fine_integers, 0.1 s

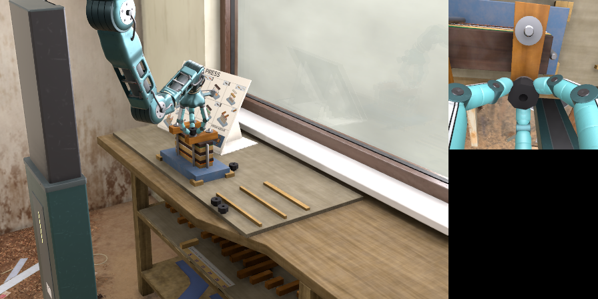R 457 269 196, 0 0 -100, -42 -91 0, 28, tips 0 -23 151, 19 11 151, -20 11 151. Base. Camera -487 -1534 926, 48 80 -37, 86 -51 0
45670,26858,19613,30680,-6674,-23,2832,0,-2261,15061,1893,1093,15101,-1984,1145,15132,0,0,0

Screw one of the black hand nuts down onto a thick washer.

45756,26834,19704,29656,-10437,1,1291,0,439,13473,-1641,-969,12375,1507,-849,12434,4,0,-3
